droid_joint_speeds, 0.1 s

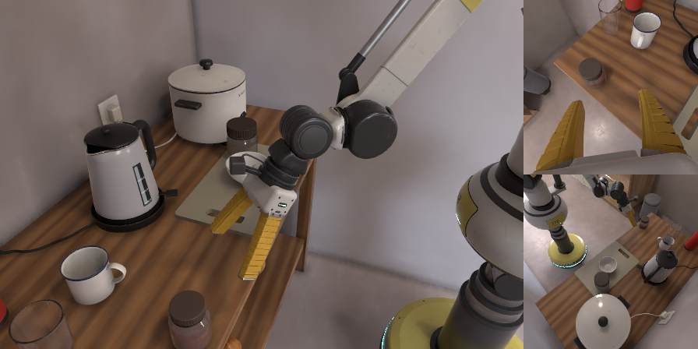R joints -34 42 144 7 58 161, 592 405 125, 38 38 -84, 76 -65 5, 99. Torso joints 130. Camera 371 846 644, 28 -77 -57, -94 -35 1

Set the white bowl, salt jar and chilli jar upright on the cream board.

[-0.15, 0.22, -0.12, 0.15, -0.04, 0.09, 0.11, 0.000]
